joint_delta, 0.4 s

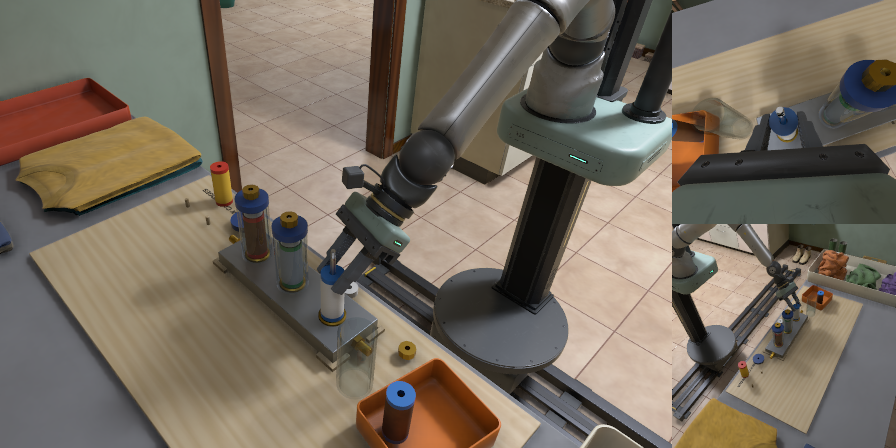R joints -21 53 -21 84 -12 7 40, 780 39 128, 65 -16 -74, -26 -97 -1, 36. Torso joints 579. Base. Camera 1174 450 688, -54 -56 -63, -73 69 1

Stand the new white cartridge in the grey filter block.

R498501498499499505499513 B500500500
